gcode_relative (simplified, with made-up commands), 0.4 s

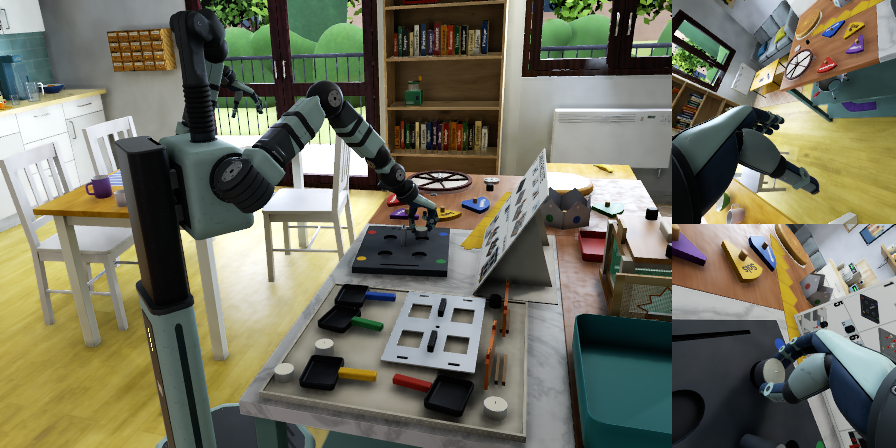R 606 -185 907, 1 1 -100, 97 -22 0, 32, tips 13 12 105, 20 56 105, 5 56 105, -9 36 47. L 346 424 1200, 0 0 -100, -100 0 0, 81, tips 13 10 103, 18 -89 104, 3 -89 105, -11 -90 102. Base. Camera -368 -1379 1518, 46 81 -36, 86 -51 -5

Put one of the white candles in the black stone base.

T1 G91 G1 X1.7 Y-1.7 Z-15.2 A0.1 B0.5 C0.0 S17.1
